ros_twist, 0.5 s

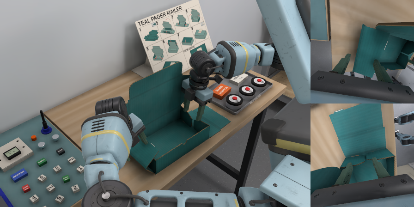R 529 -87 72, 4 8 -100, -99 11 -3, 57. L 531 201 91, -3 -35 -94, -8 -93 35, 66. Base. Camera 0 658 824, 55 -56 -62, -71 -70 1

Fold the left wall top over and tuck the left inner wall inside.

right_twist: {linear: {x: 0.000, y: 0.000, z: 0.000}, angular: {x: 0.00, y: 0.00, z: 0.00}}
right_gripper: {position: 0.058}
left_twist: {linear: {x: -0.002, y: -0.036, z: -0.026}, angular: {x: -0.03, y: 0.00, z: 0.00}}
left_gripper: {position: 0.072}
cmd_vel: {linear: {x: 0.000, y: 0.000}, angular: {z: 0.000}}
